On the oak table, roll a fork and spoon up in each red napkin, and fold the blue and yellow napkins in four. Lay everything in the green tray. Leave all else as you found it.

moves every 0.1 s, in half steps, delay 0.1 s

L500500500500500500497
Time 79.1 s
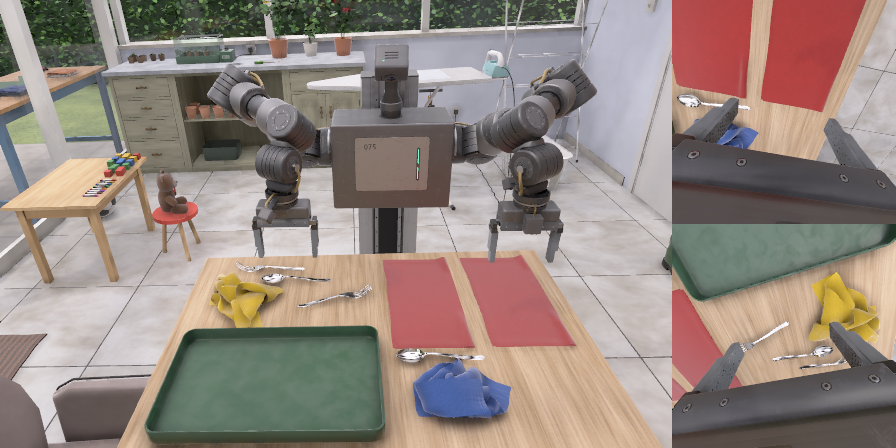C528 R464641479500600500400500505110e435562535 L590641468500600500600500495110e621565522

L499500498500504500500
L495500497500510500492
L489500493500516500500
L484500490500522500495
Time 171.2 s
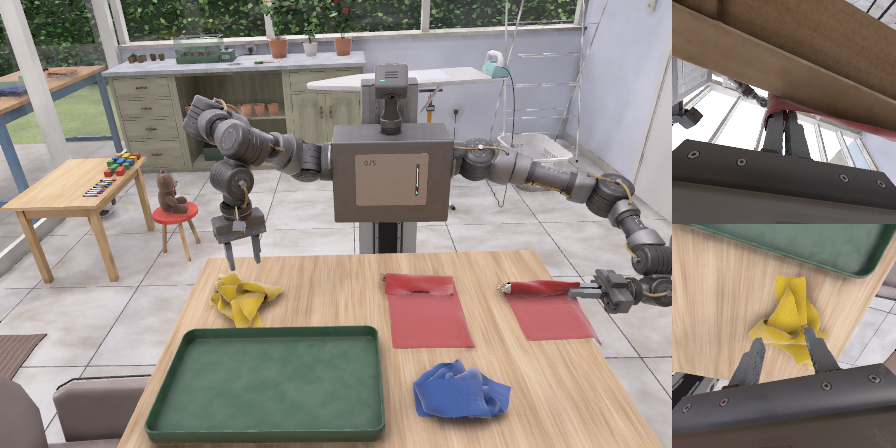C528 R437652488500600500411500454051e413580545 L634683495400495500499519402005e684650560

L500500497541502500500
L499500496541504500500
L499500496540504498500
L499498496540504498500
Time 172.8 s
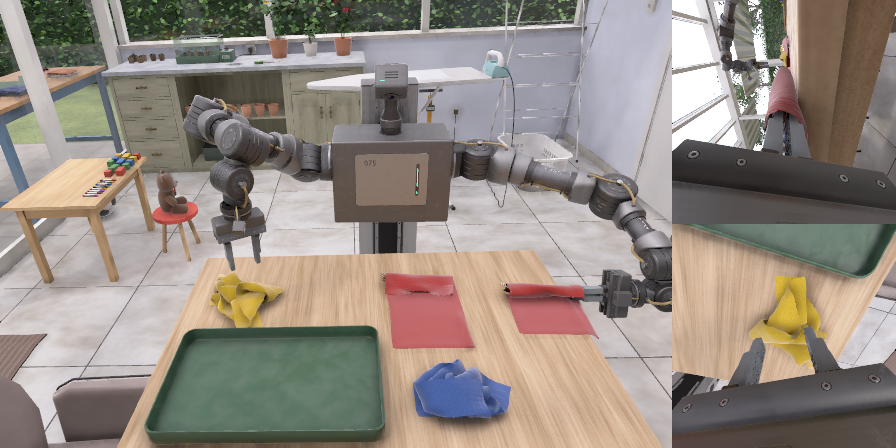C528 R437652488500600500411500454051e413580545 L634683491400498502498597474005e680645548

L500500497533500499500
L499500498524500501500
L500498500514500501500
hold
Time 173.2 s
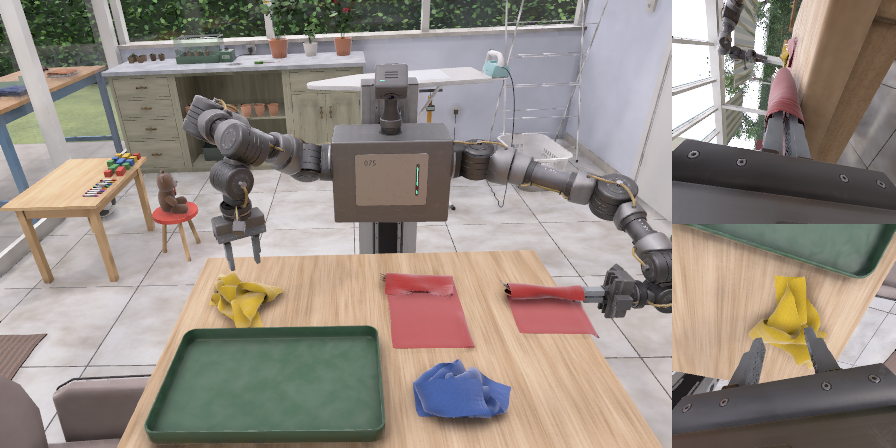C528 R437652488500600500411500454051e413580545 L634683491400498502498600497005e678645546

L500498500
hold
hold
L499500508
L500500516
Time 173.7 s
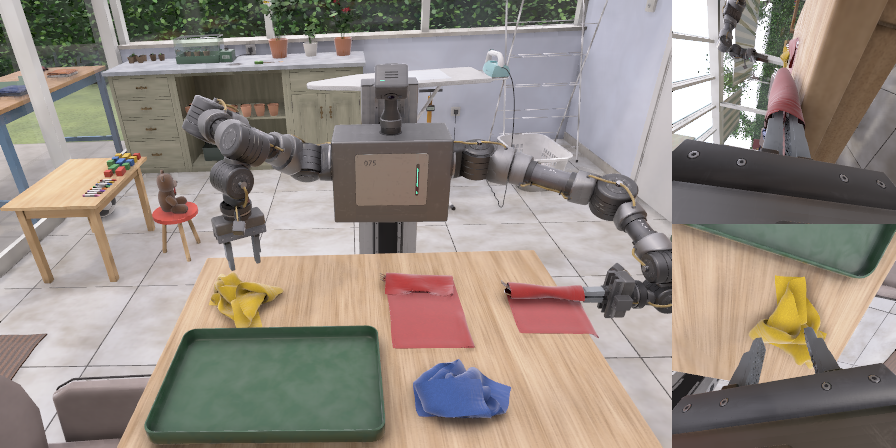C528 R437652488500600500411500454051e413580545 L634683491400498502498600500005e678644546

L499500524
L499500527
L500500531e515510534
L501500533500498503500e519516539
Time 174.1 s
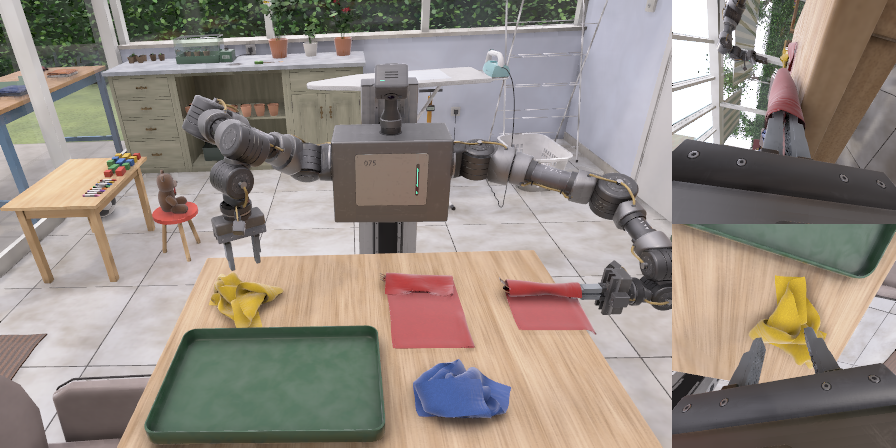C528 R437652488500600500411500454051e413580545 L634683494400498502498600500005e680645549

L502500534e519518542
L501502533e515516537
L499506530e511514532
L498508523500500503500e508514525
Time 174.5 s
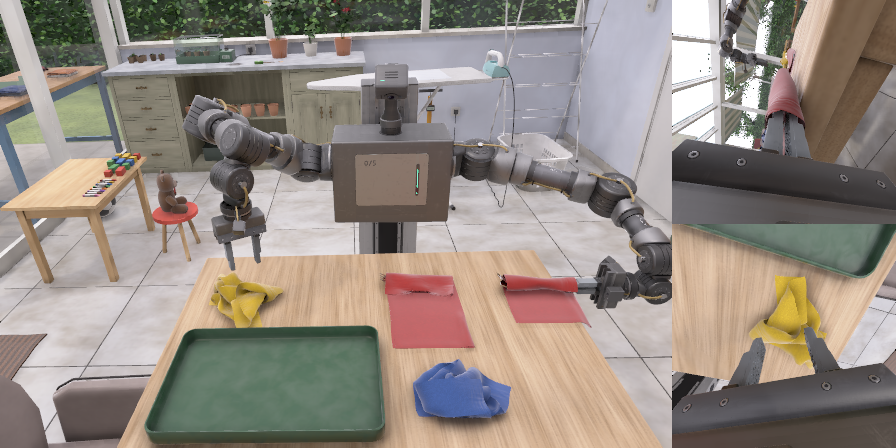C528 R437652488500600500411500454051e413581545 L634684501400497501497600499005e683648557

L498508517501500504500
L500508513
hold
hold
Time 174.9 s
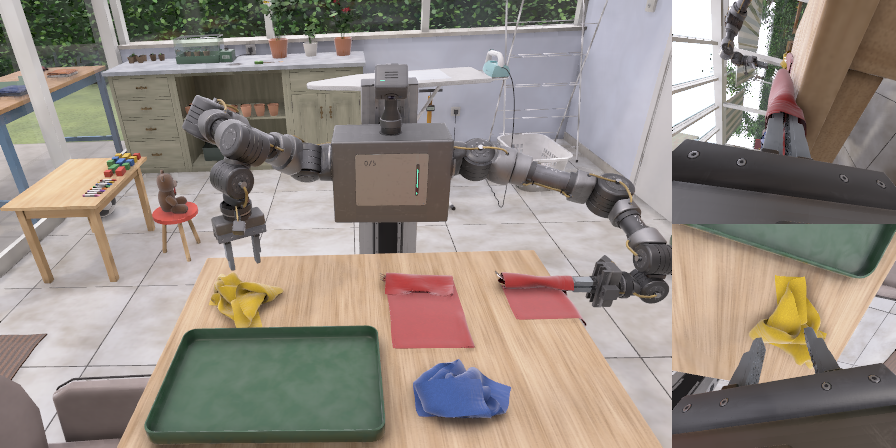C528 R437652488500600500411500454051e413581545 L634685505400496500496600500005e684650560

hold
hold
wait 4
L500500500500498500510
L500500500500498500508
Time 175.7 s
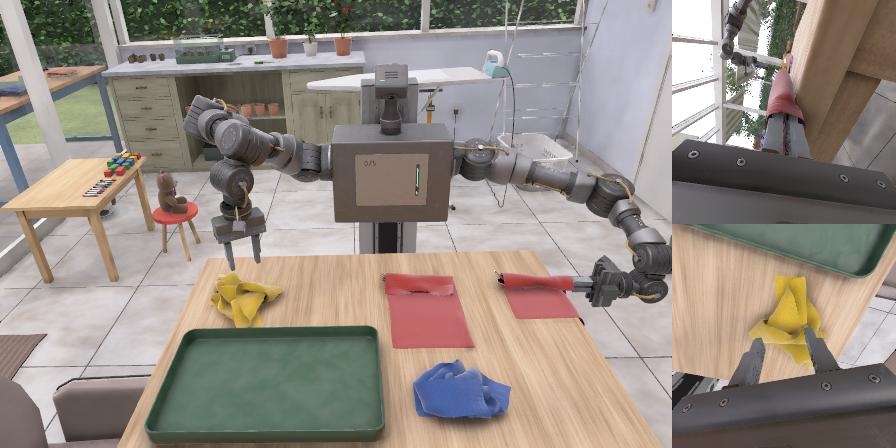C528 R437652488500600500411500454051e413580545 L634685505400496500496600500005e684650560

hold
hold
hold
hold
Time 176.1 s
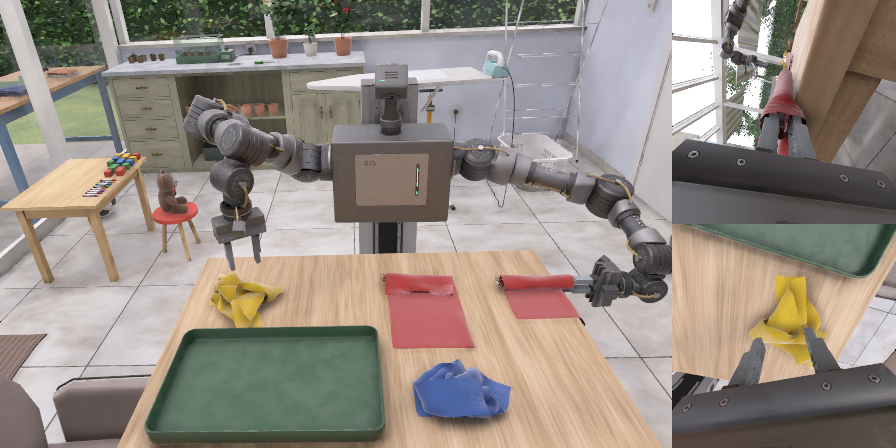C528 R437652488500600500411500454051e413580545 L634685505400496500496600500013e684651561

hold
hold
hold
hold
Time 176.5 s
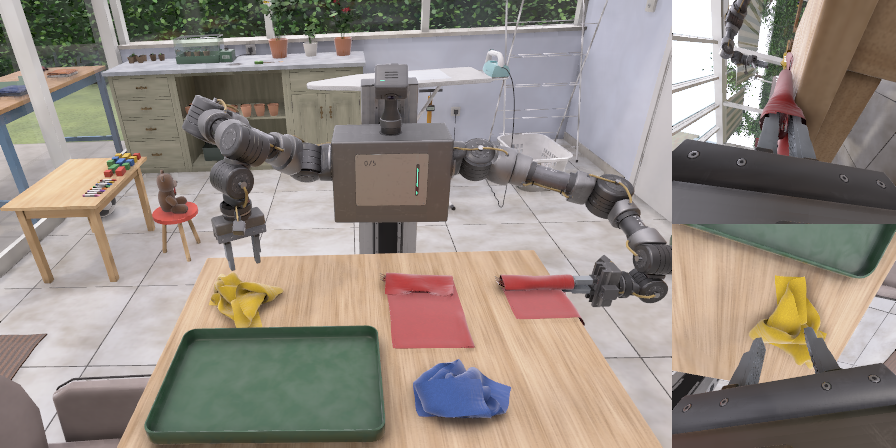C528 R437652488500600500411500454051e413580545 L634686505400496500496600500013e684651561

hold
hold
hold
hold
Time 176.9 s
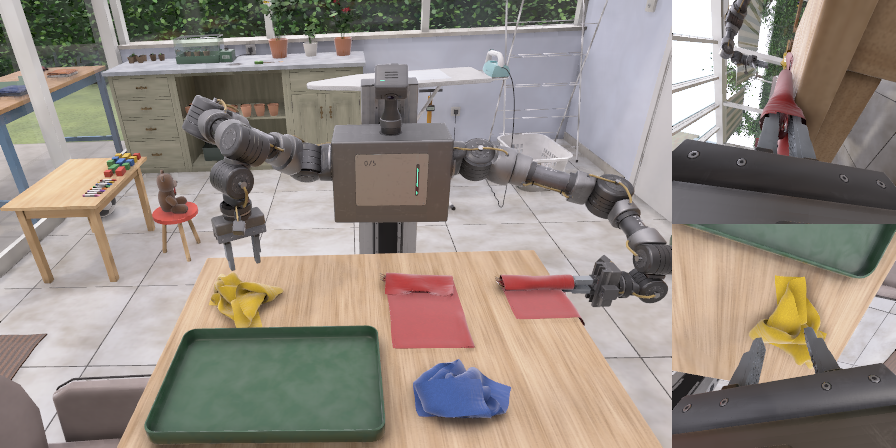C528 R437652488500600500411500454051e413580545 L634686505400496500496600500013e684651561

hold
hold
hold
hold
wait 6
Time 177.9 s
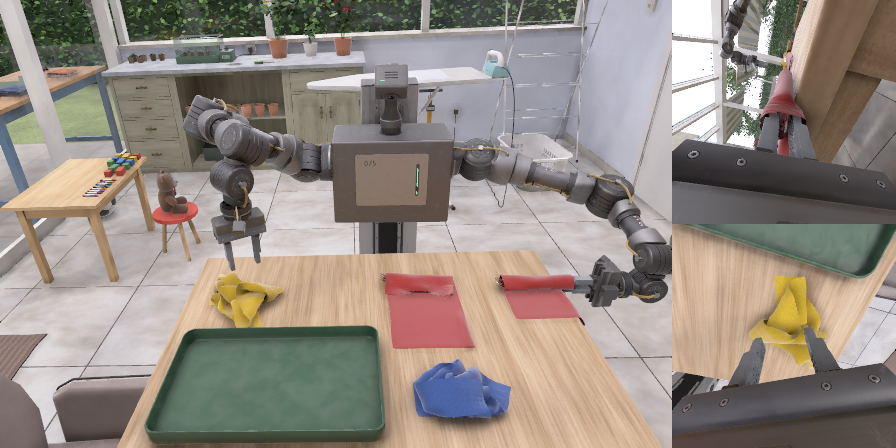C528 R437652488500600500411500454051e413580545 L634686505400496500496600500013e684651561

hold
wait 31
L503500500
L506500501
L510500500
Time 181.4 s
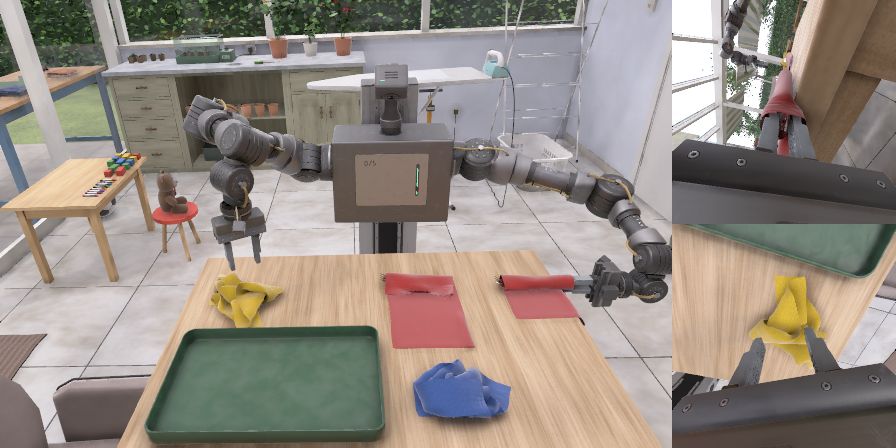C528 R437652488500600500411500454051e413580545 L635686505400496500496600500013e684651561

L513500500
L514500499
L513500500
L510500500
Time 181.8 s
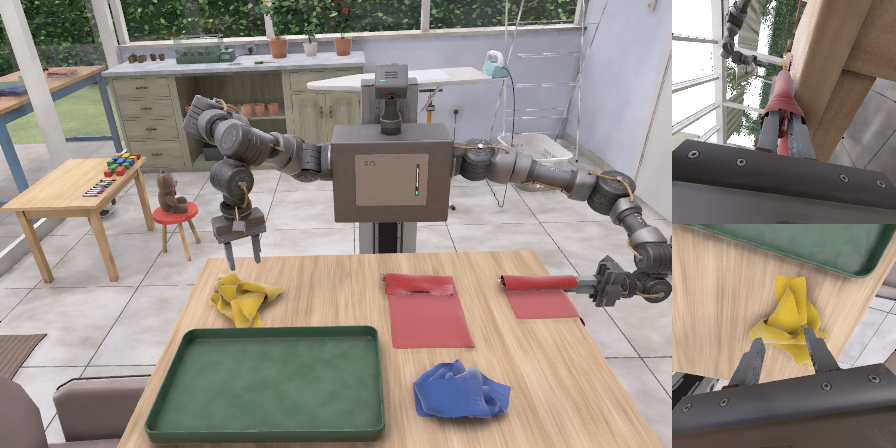C528 R437652488500600500411500454051e413580545 L637686505400496500496600500013e685648561

L508500501
hold
hold
hold
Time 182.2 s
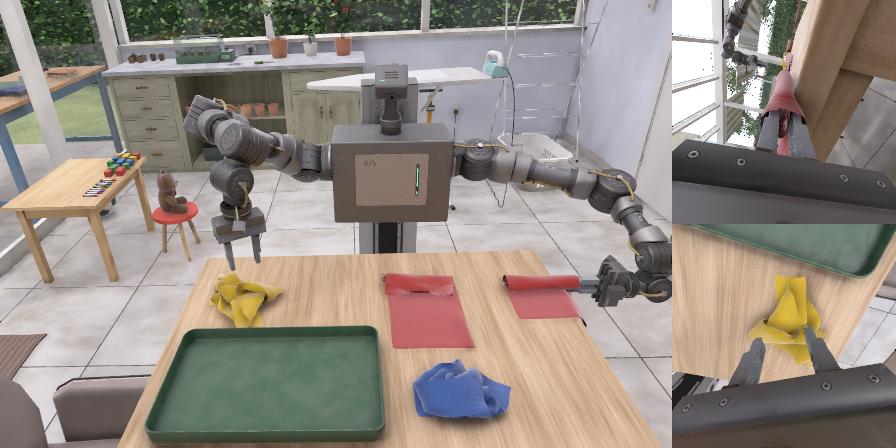C528 R437652488500600500411500454051e413580545 L638686505400496500496600500013e685647561

hold
hold
L500500500500500500507
hold
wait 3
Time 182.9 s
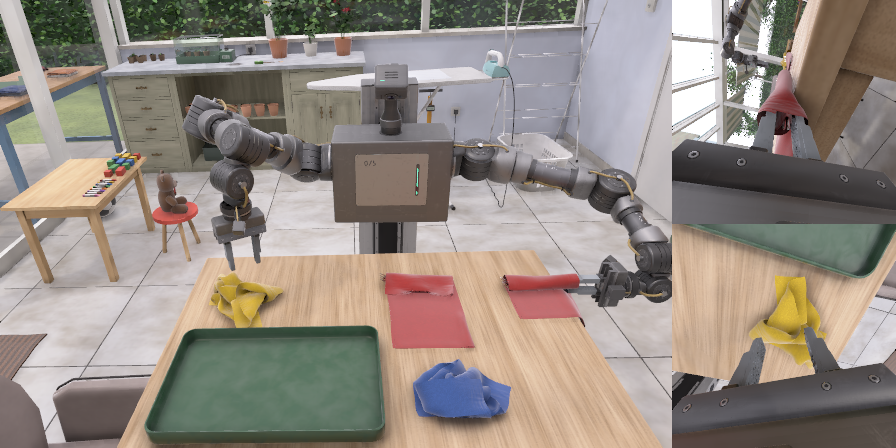C528 R437652488500600500411500454051e413580545 L638686505400496500496600500020e685647561

hold
L500500500500500500494
hold
L500500500500500500494
L498500501500500500497
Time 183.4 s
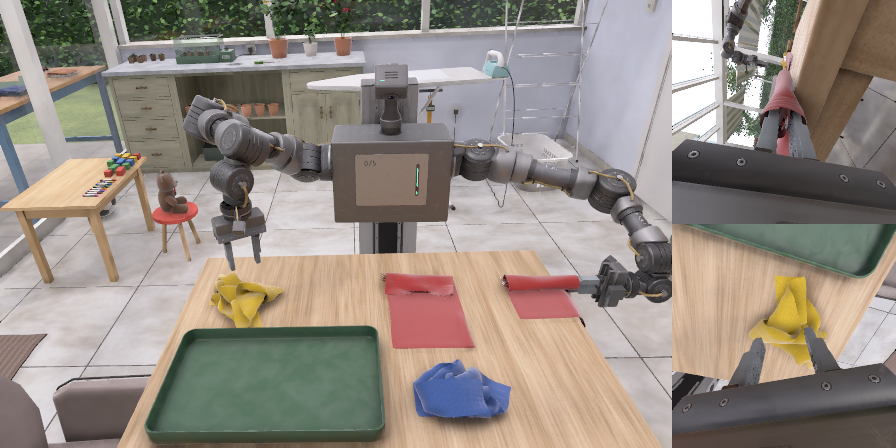C528 R437652488500600500411500454051e413580545 L638686505400496500496600500014e685647561

hold
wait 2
L499498498
hold
hold
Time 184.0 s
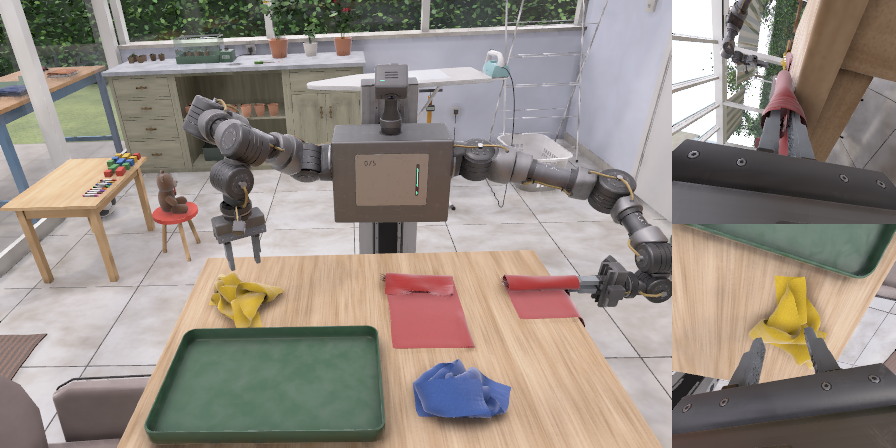C528 R437652488500600500411500454051e413580545 L638686505400496500496600500011e685647561

hold
L503500500
L506498501
L508498501
L511498501
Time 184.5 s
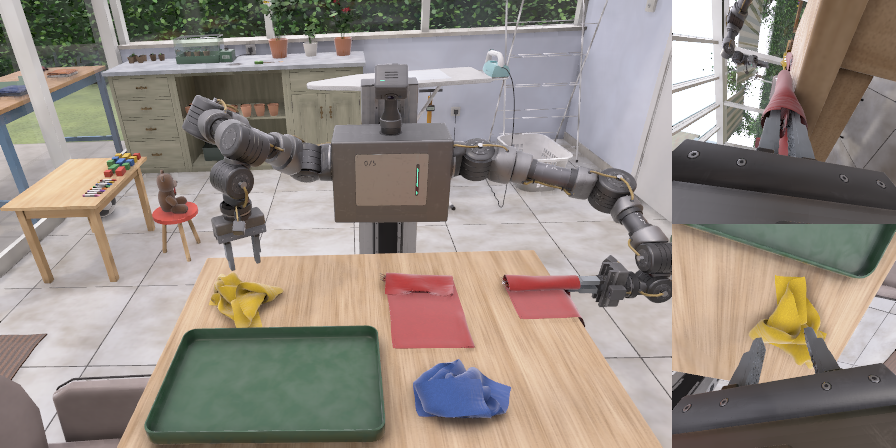C528 R437652488500600500411500454051e413580545 L639686505400496500496600500011e685647561

L513500500
L513500500
L510498500
hold
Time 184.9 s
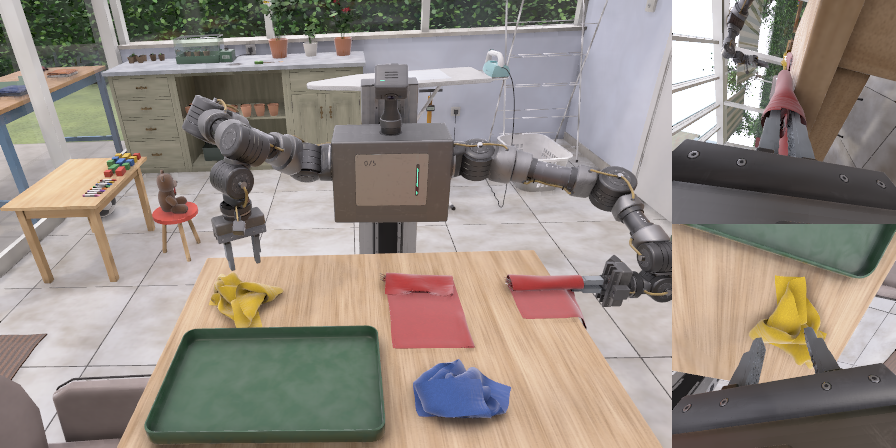C528 R437652488500600500411500454051e413580545 L641686505400496500496600500011e686645561

hold
L500500500
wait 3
R515500503500496497500e505490503 L497500500
R535500505499492496503e512480505 L494500499
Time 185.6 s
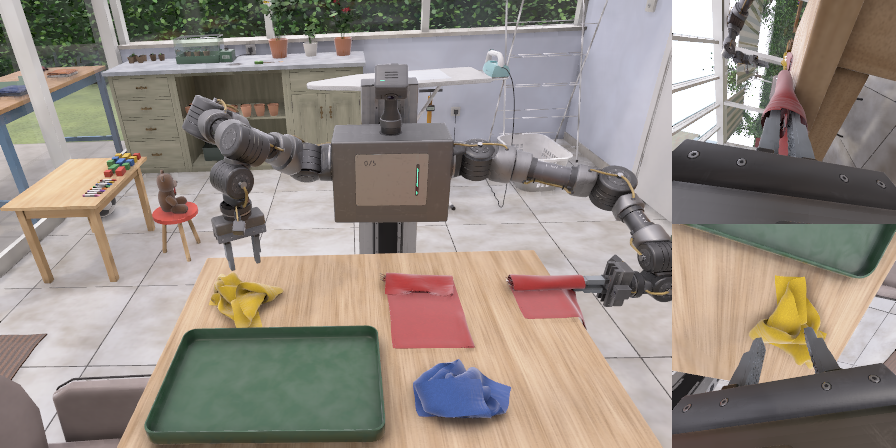C528 R437652488500600500411500454051e413580545 L642685505400496500496600500011e686645561

R555500507498486494500e518472509 L490500500
R567500509496482493504e518476506 L488500502
R576500510498480491500 L486500501
R581500511497478490500 L486498501
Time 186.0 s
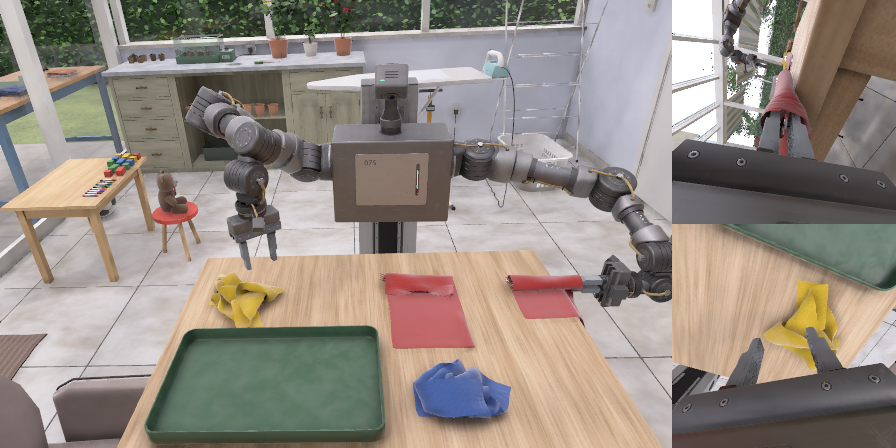C528 R448652490504600499416503446055e416576546 L640686505400496500496600500011e685646561

R583500509497478490500 L484498500
R583500512497478490504 L484500500
R584500511497478490500 L487500500
R584500511497478490500e520496486 L490500500
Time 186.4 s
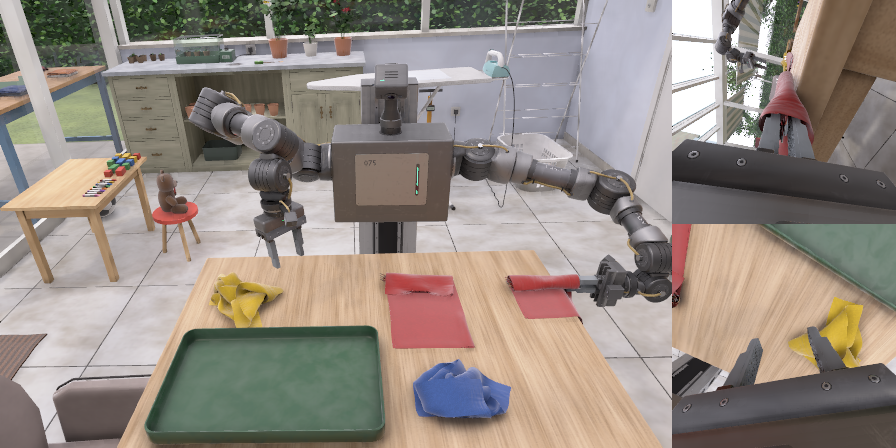C528 R465652492511599498425507434059e418576544 L637685505400496500496600500011e685648561

R584500511497478490500 L490498500
R584500511497476490503 L492498499
R584502511497476490500
R584500508497478490500
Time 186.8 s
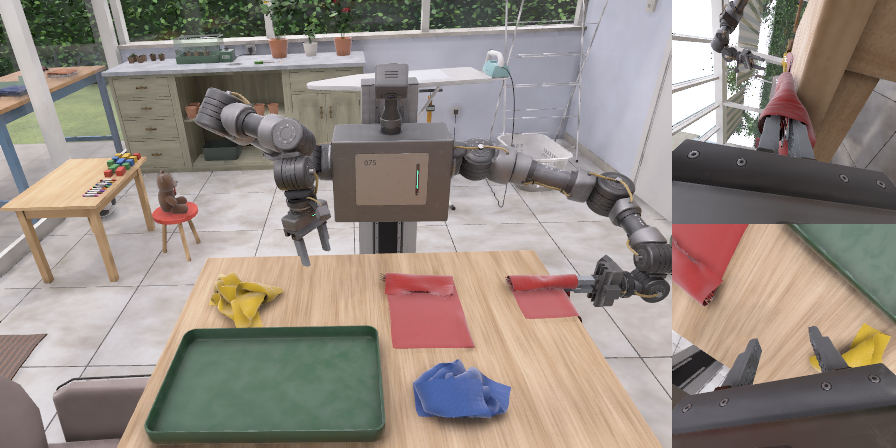C528 R481652495517598498437509423062e423576541 L635685505400496500496600500011e685649561

R583500509497478490500 L500500500
R581500511497478490504e533500480
R583502512495480491500
R584502511494482489500
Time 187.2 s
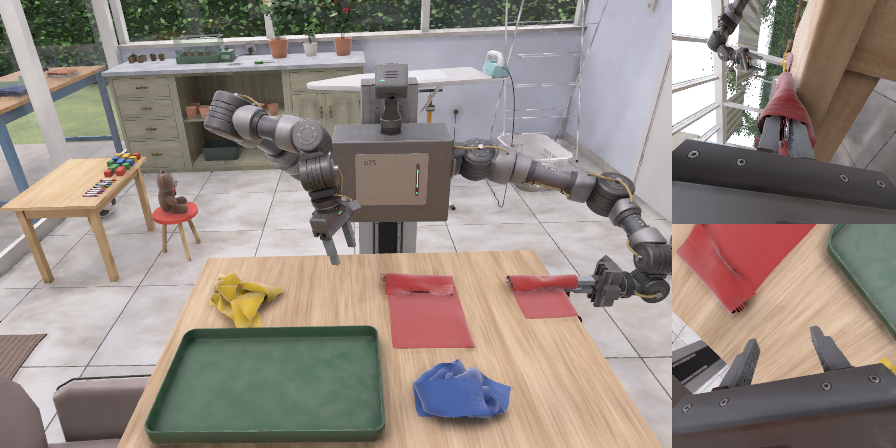C528 R498653497524597499450511414066e429576536 L635685505400496500496600500011e685650561

R584502511494484489500
R583504509494484487500
R584506511493486488500e535508476
R584508511493486488503e536508478
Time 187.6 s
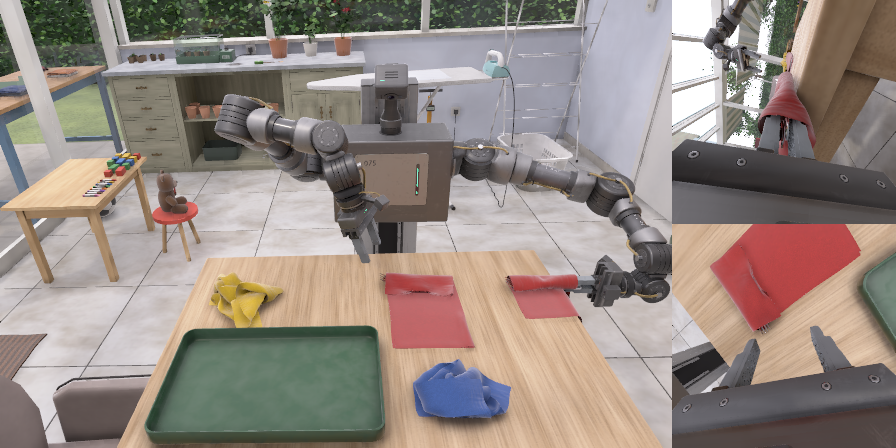C528 R514653499531595498461511409066e436578532 L635685505400496500496600500011e685650561

R585510512493486488500e541510477
R584512514493486488505e541516474
R583514512493488488500e542516476
R581514511493488488506e545516476
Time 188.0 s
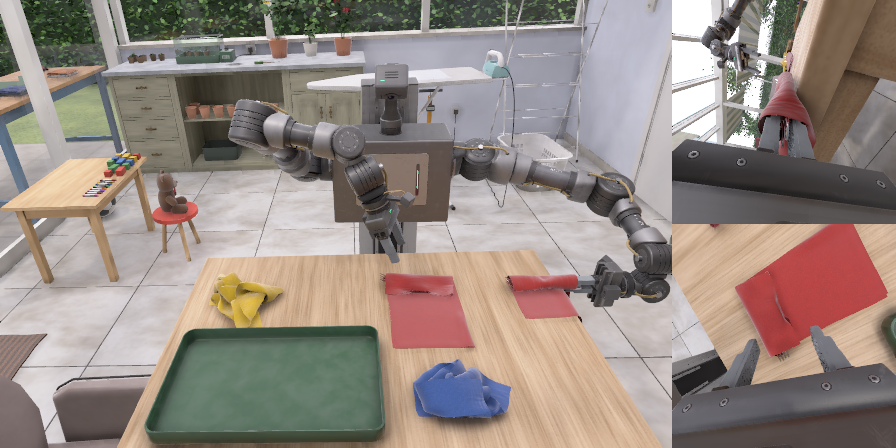C528 R531655502538592496471509405066e444580527 L635685505400496500496600500011e685650561

R583516509493486488500e548518476
R583516509493486488500e549520475
R581518511493486488500e551524476
R581518511493486488500e552524478
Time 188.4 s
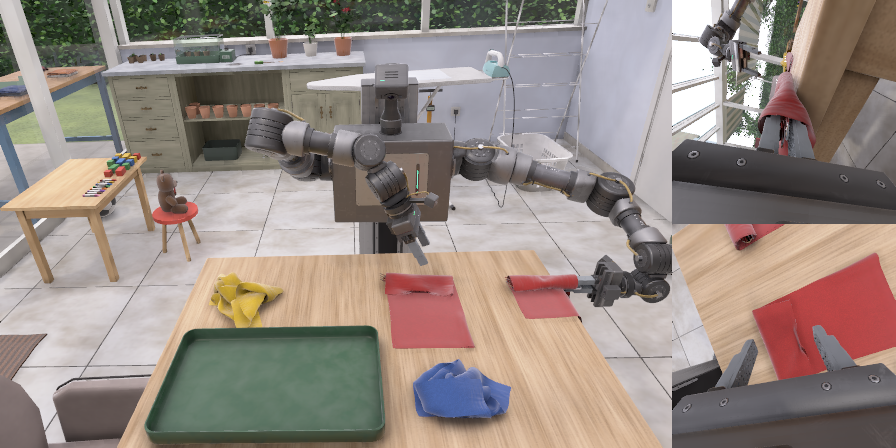C528 R550659504547588496481506402072e457584521 L635685505400496500496600500011e685649561

R582520508493486488500e553526479
R582520505493488488503e554526481
R579520505493488488500e553530482
R579520505493488488500e554532484
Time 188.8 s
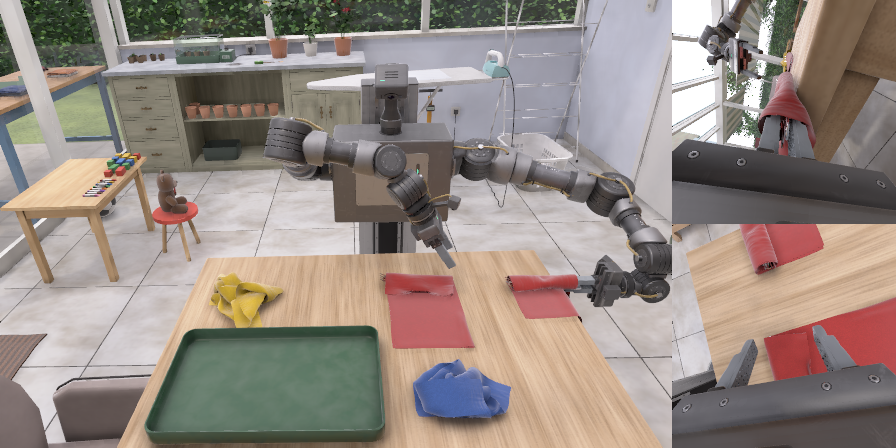C528 R564663506553585496489503401072e465588518 L635685505400496500496600500011e685650561

R579522505495490488500e555534485
R579526502497496490500e559534487
R577530502500500490500e561536489
R574532501500500490500
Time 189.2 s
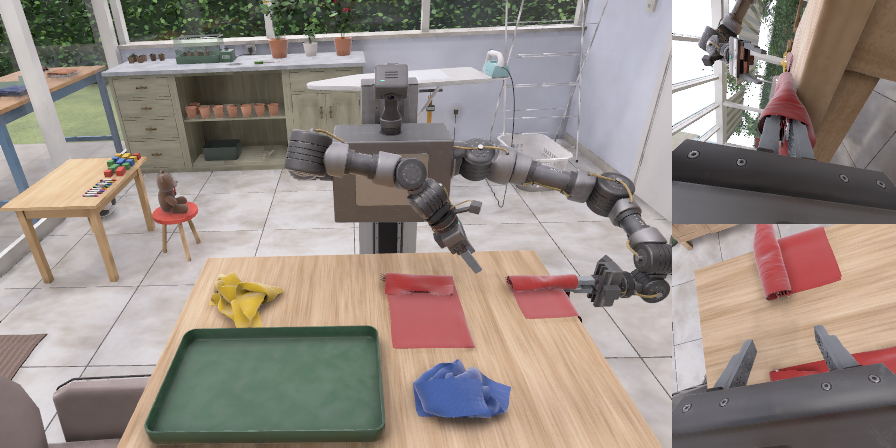C528 R580667506559581497495500400075e477594516 L636685505400496500496600500011e685650561

R567532499
R556528498499500493500
R543522498
R530516499499500496500
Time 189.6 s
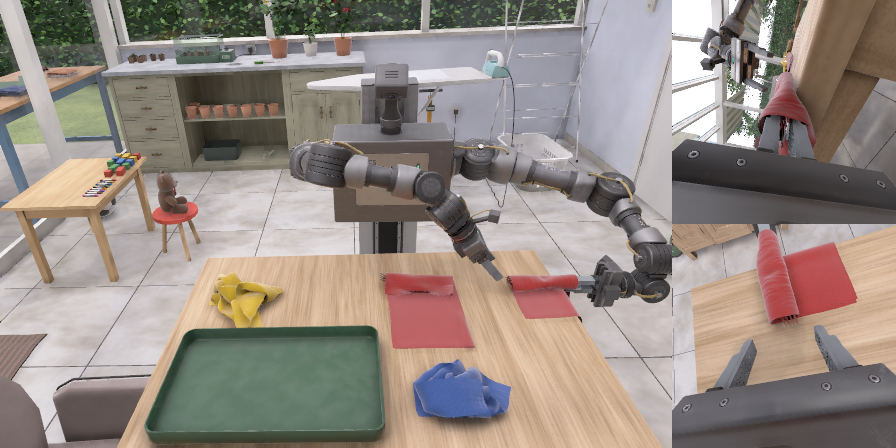C528 R593674507563578498495501400075e488602514 L636686505400496500496600500011e685649561

R516508500
hold
hold
hold
hold
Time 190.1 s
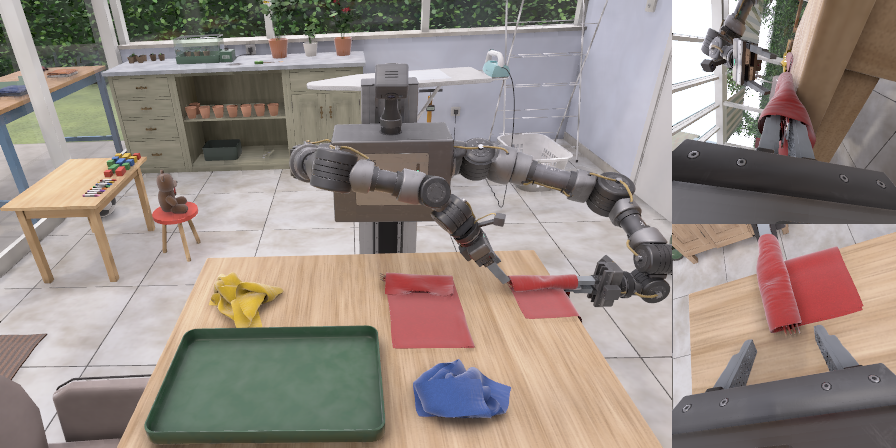C528 R596675507564577497495500400075e491605514 L635685505400496500496600500011e685649561

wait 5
R500500500
hold
hold
R506502501500500497500
R514506499
R522510498499500496500
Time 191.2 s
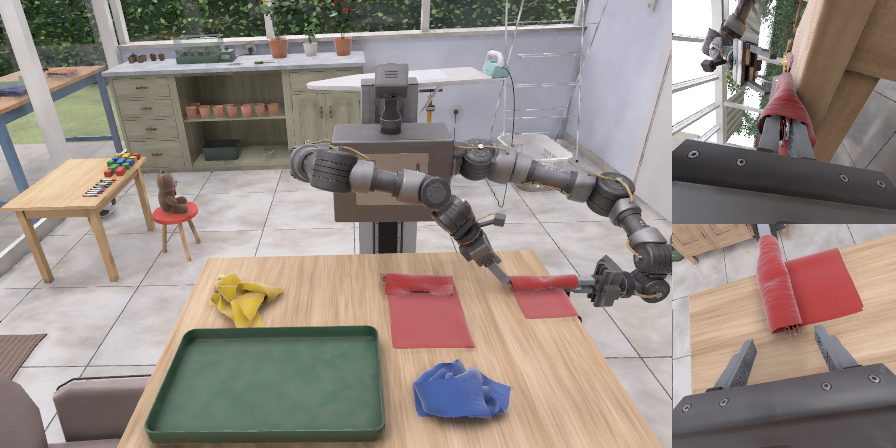C528 R596675507565576497495501400075e491605514 L635685505400496500496600500011e685649561

R526514497499498496497
R527518495499498493500
R527518495499498493500e516520500
R527520495499498493500
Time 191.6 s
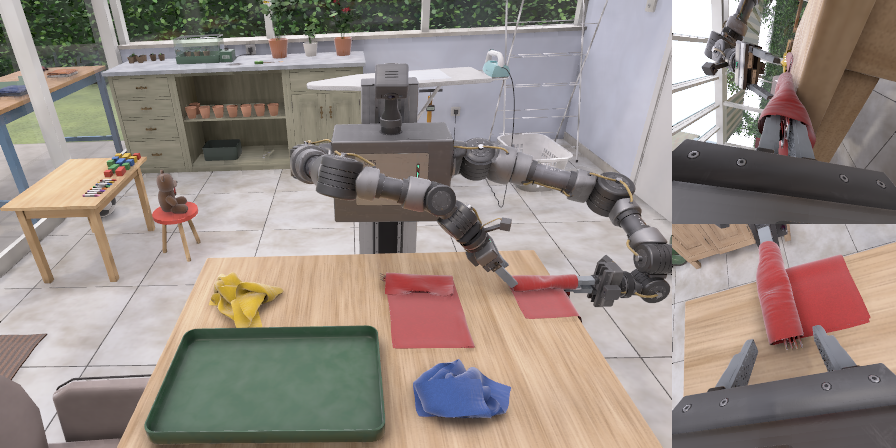C528 R602678506567574498496500400072e494609514 L636685505400496500496600500011e685649561

R527520495499498493500
R523522496501498494500
R519520498
R512516498499498498500
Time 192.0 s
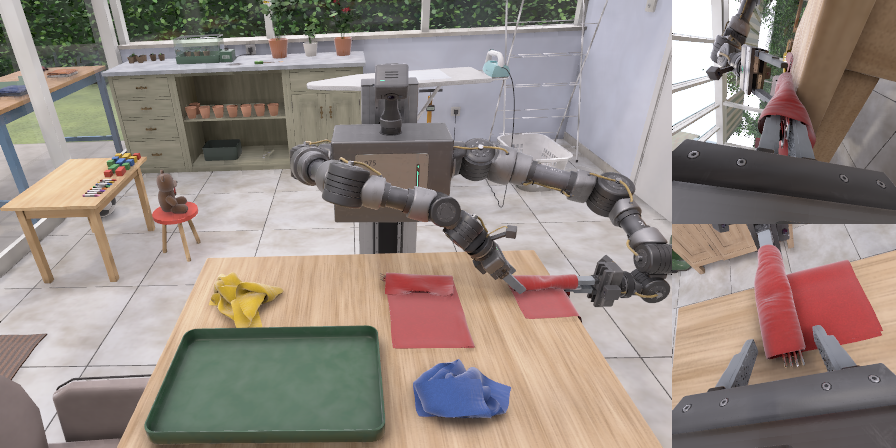C528 R607683505570571499498501400072e498614514 L636685505400496500496600500011e685650561

R509510498
R504506499
hold
hold
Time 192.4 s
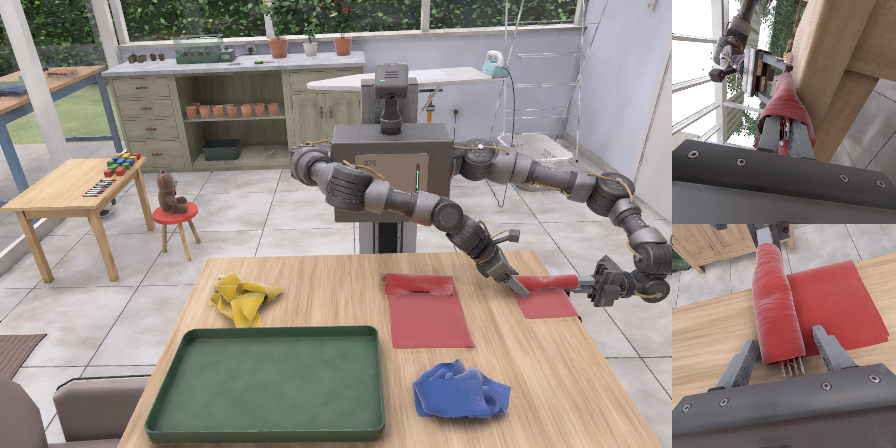C528 R608685505570571499499500400072e500616514 L635685505400496500496600500011e685650561

hold
R498500501502500499497
R498500501502500499496
hold
R500498500500500500497
hold
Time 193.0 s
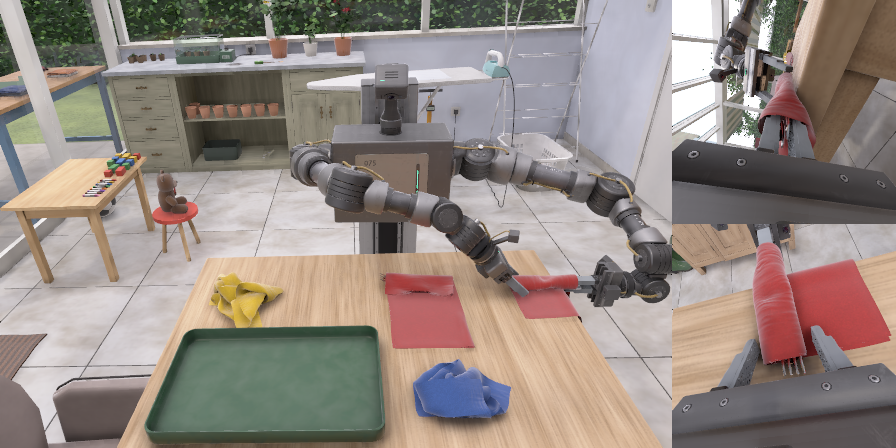C528 R608685505571571500499501400068e499617514 L635685505400496500496600500011e685650561

R500498500500500500497
hold
R498500501500500500497
hold
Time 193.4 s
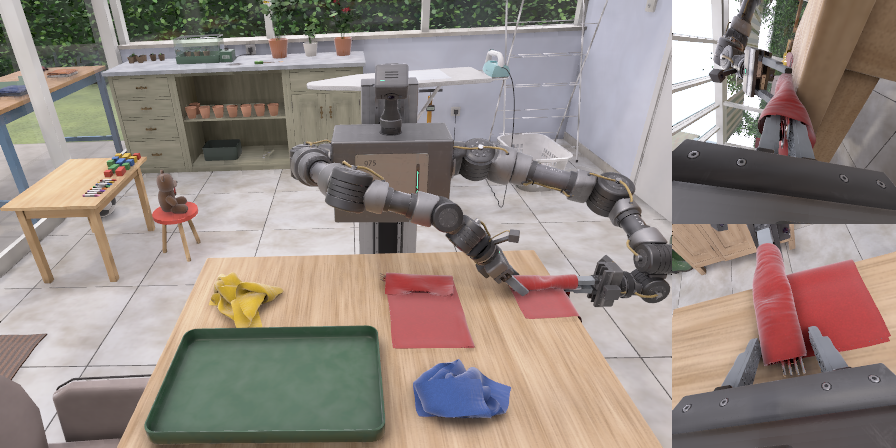C528 R609685505571571500499501400062e500617514 L635685505400496500496600500011e685650561

R499500498500500500497
R499500498
R500500500500500500497
hold
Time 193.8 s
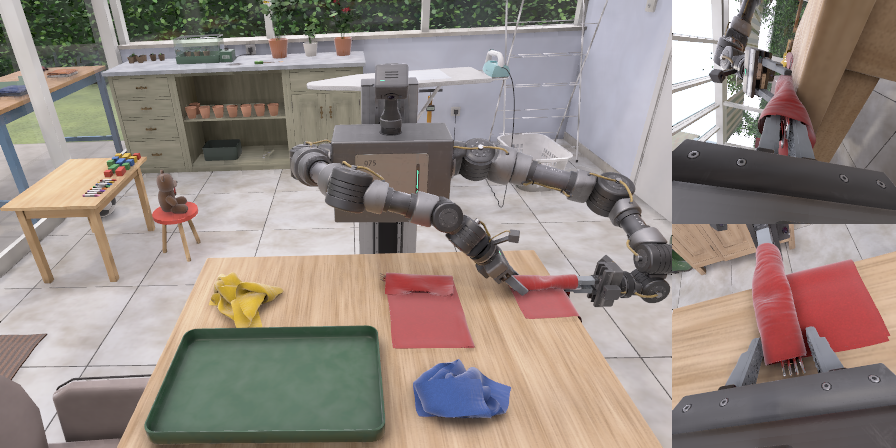C528 R608685505571571500499501400056e500617514 L635685505400496500496600500011e685650561

R500498500499500498497
hold
R498500501500500500497
R498500501
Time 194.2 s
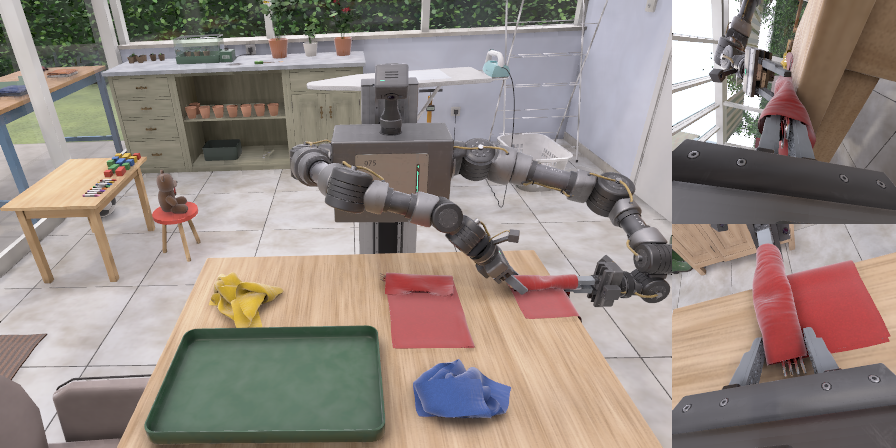C528 R609685505571570499499500400050e499617514 L636685505400496500496600500011e685650561

R500500500500500500497
hold
R499500498500500500497
hold
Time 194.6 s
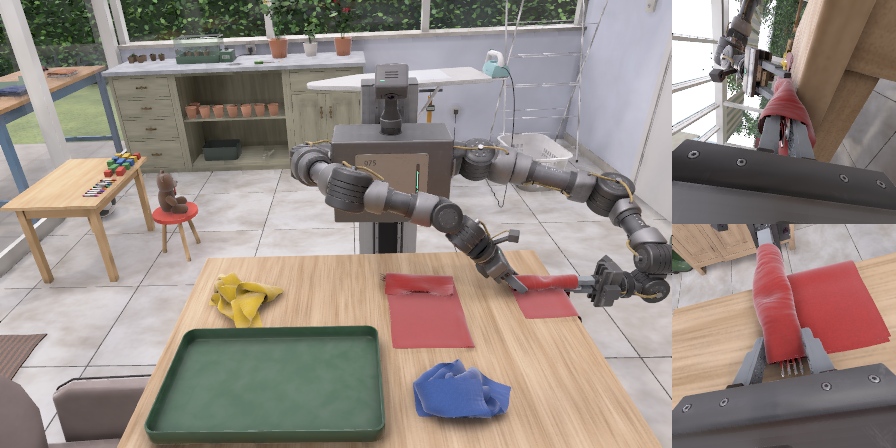C528 R609685505571571499499501400044e499617514 L635685505400496500496600500011e685650561

R498500501
hold
hold
hold
R497500500 L503500500
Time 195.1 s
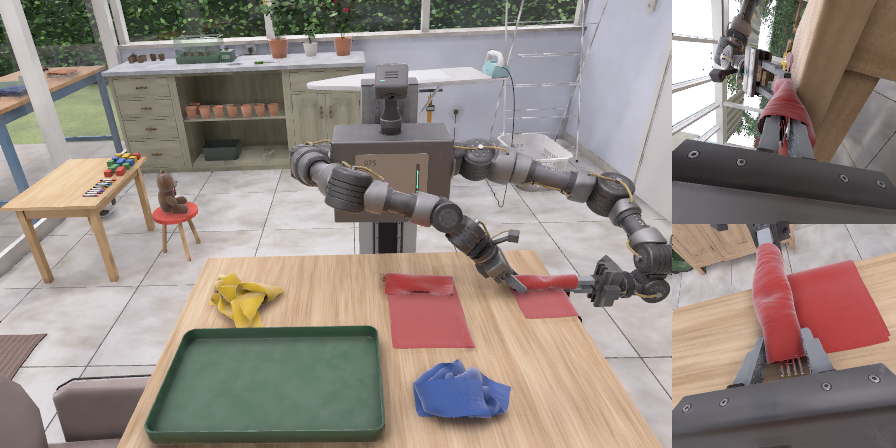C528 R608685505571571499499501400043e499617514 L635685505400496500496600500011e685650561

R496500501 L506500501
R493500501 L510498500
R490500500 L511498501
R490500500 L513498500
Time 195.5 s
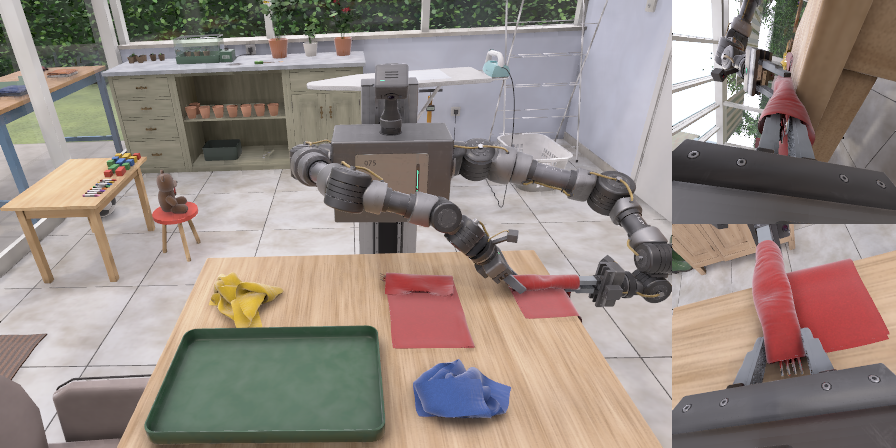C528 R607685505571571499499501400043e498617513 L637685505400496500496600500011e685648561

R490500500 L516500500
R488500502 L517500499
R487500500 L518500500
R488500502 L516498500
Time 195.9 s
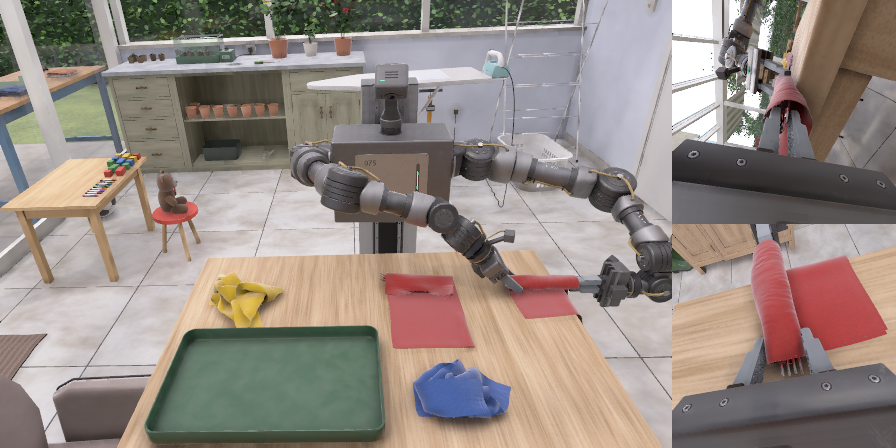C528 R606685505571571499499501400043e497617513 L640686505400496500496600500011e685646561

R490500500 L516498500
R488500502 L516500500
R489500499 L516500500
R489500499 L516500500
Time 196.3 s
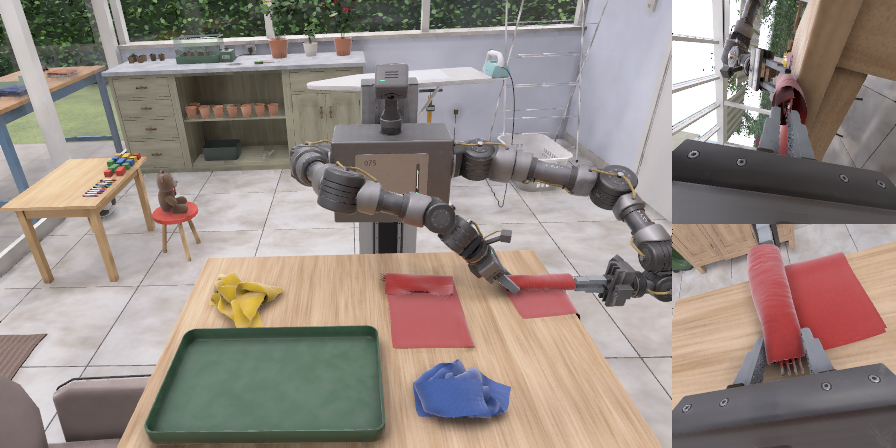C528 R603685505571571500499501400043e494617512 L644685505400496500496600500011e686644561

R492500499 L513500500
R494500502 L508498501
R496500501 L504500499
L503500500
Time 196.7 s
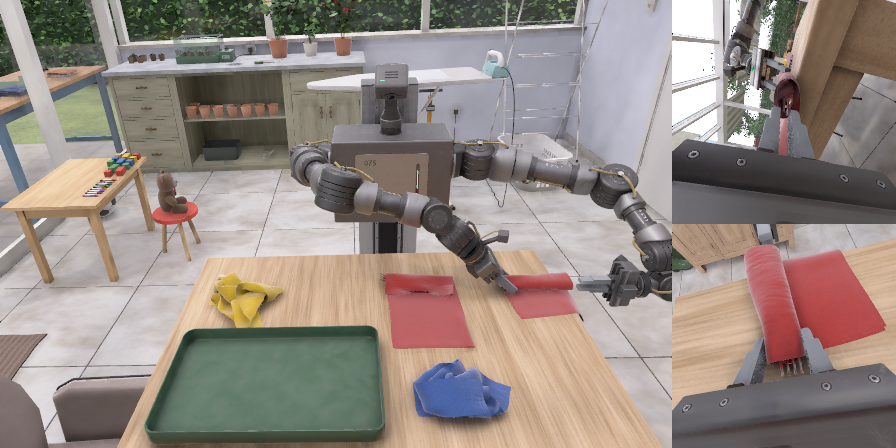C528 R602685505571571500499501400043e493617512 L646685505400496500496600500011e686643561

R497500500
hold
hold
hold
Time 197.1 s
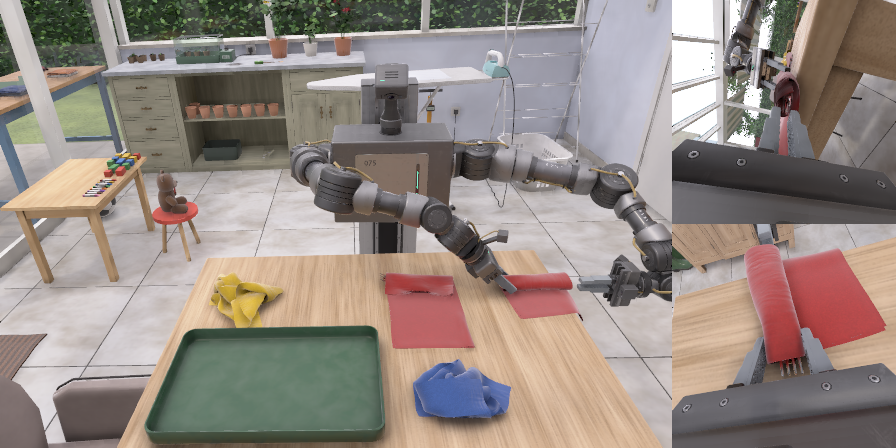C528 R602685505571571500499501400043e493616512 L646686505400496500496600500011e686643561

hold
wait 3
L500498500456498500504
L500500500413496502507
L500500500388496502500
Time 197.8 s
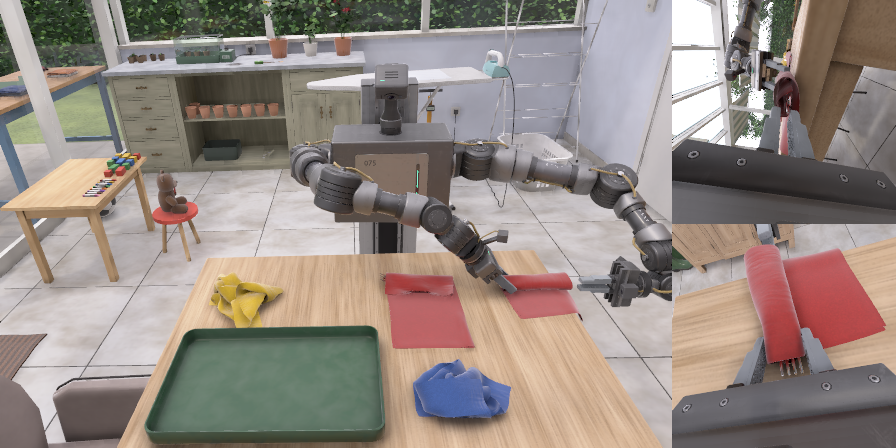C528 R602685505571571500499501400043e493616512 L646685505400496500496598482011e686644562

L498500501386496501508
L500498500386494501500
L500498500386494501503
L500500500386494501500
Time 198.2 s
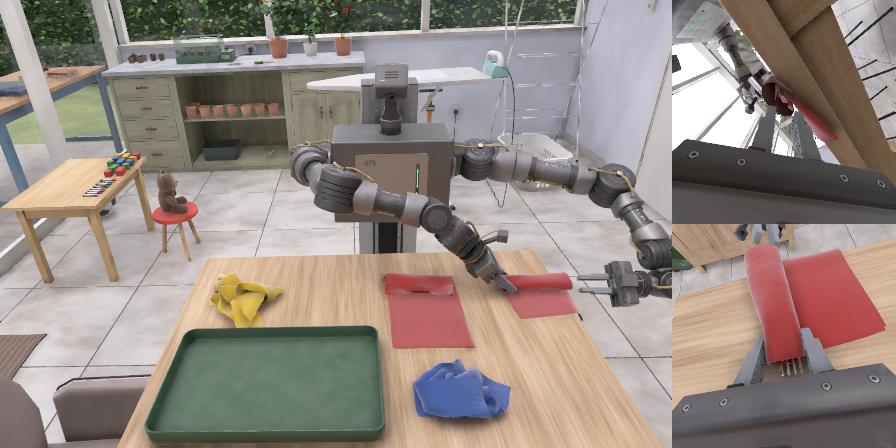C528 R602685505571571500499501400043e493616512 L646685505400496500498558419024e687645566

L500500500386494501504
L500500500388494502500
L499500498388496502500
L499500498386494501500
